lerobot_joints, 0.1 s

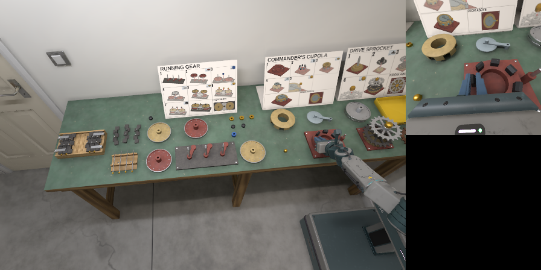R joints -15 56 -68 127 -44 -8 -71, 370 -421 60, 0 -79 -62, -100 0 1, 11. Torso joints 521. Base. Camera 988 168 1127, -2 -53 -84, -100 9 -3
{"j1.pos": -14.9, "j2.pos": 56.3, "j3.pos": -68.4, "j4.pos": 126.6, "j5.pos": -44.0, "j6.pos": -7.8, "j7.pos": -70.8, "grip.pos": 10, "t1.pos": 521.4, "forward.pos": 0.0, "left.pos": 0.0, "turn_left.pos": 0.0}

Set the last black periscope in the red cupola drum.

{"j1.pos": -14.8, "j2.pos": 57.3, "j3.pos": -68.2, "j4.pos": 126.7, "j5.pos": -43.5, "j6.pos": -8.4, "j7.pos": -70.5, "grip.pos": 0, "t1.pos": 521.4, "forward.pos": -0.1, "left.pos": 0.0, "turn_left.pos": 0.0}
